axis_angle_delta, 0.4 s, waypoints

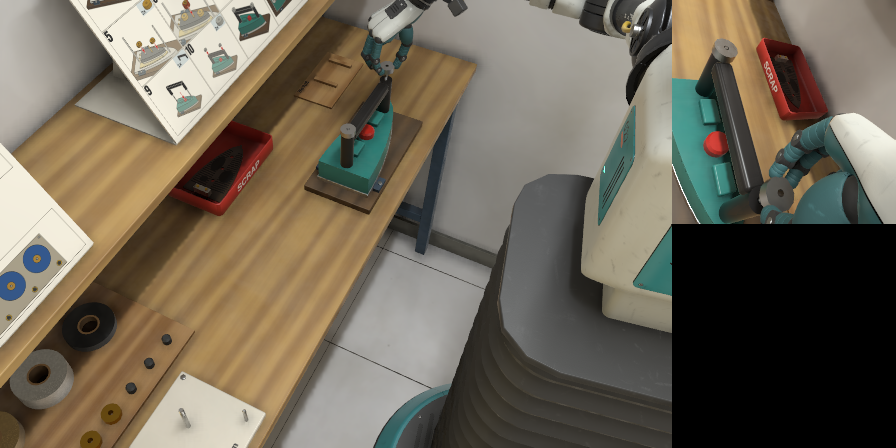R 418 -514 190, 0 0 -100, 80 60 0, 21, tips 16 30 124, 24 66 125, 6 66 125, -11 42 56, -22 42 51. Base. Camera 231 534 1035, 16 -59 -79, -96 -28 1

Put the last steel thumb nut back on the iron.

position: 0.0 0.0 -0.8; gripper: 0.7; thumb: 0.1 1.5 -0.5; index: -0.1 -0.7 -0.2; middle: 0.0 -0.7 -0.3; ring: 0.0 0.0 0.0; little: 0.0 0.0 0.0
base: 0.0 0.0 0.0
